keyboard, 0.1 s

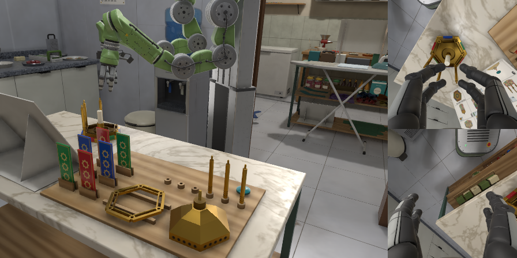R -431 314 1536, 0 100 0, 43 0 -90, 126, tips 18 -74 147, 18 74 147, -18 74 147, -18 -74 147. L -345 272 1181, -19 98 -3, 19 0 -98, 26, tips 19 21 146, 18 -21 147, -18 -20 146, -18 20 146. Base. Camera 1315, 1 35 94, 100 -3 0

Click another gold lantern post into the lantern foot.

L> d16 f1 s18
